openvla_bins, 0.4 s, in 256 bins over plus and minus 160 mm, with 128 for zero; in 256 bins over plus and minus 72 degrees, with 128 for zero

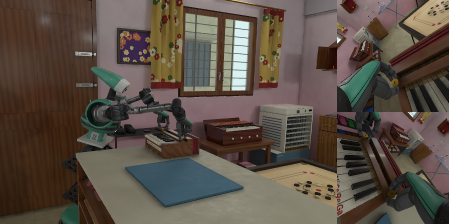R 77 146 1545, -2 99 14, 48 -11 87, 21, tips 16 28 125, 24 63 125, 6 64 125, -10 40 66, -21 39 60. L -34 105 1789, 0 99 12, -86 6 -50, 20, tips 14 -27 125, 24 -63 125, 6 -62 125, -10 -40 66, -21 -39 59. Base. Camera 466, 2 -99 -13

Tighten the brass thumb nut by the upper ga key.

128 128 128 125 205 139 8 129 141 125 128 125 127 127 121 126 128 128 126 129 128 125 128 128 128 128 200 137 8 128 117 126 127 134 127 128 129 127 128 128 125 129 128 126 128 128 128
